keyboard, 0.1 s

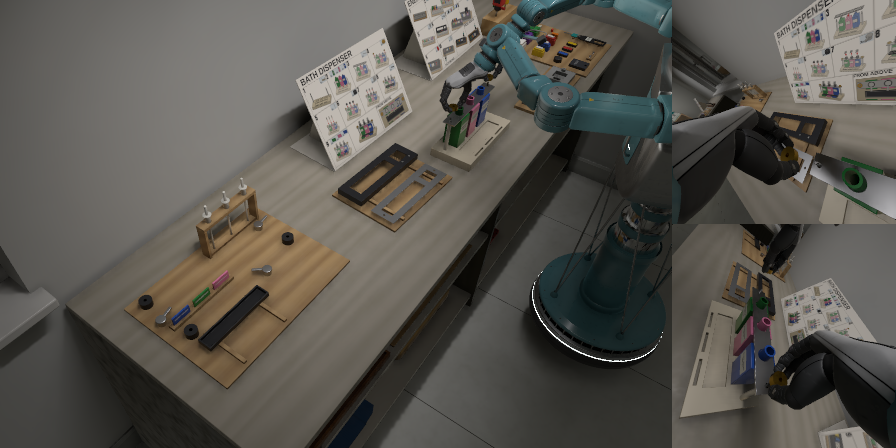R 502 966 1613, 0 100 0, -96 0 -28, 18, tips 15 31 124, 24 63 125, 6 65 125. L 350 933 1394, -1 100 -1, 95 1 32, 18, tips 15 -31 124, 23 -65 125, 6 -64 125. Base. Camera 1139, 0 72 70, 100 -1 0

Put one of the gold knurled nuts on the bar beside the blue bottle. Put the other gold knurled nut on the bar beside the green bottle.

R> f1 x15 L> d1 f9 w5 q2 x15
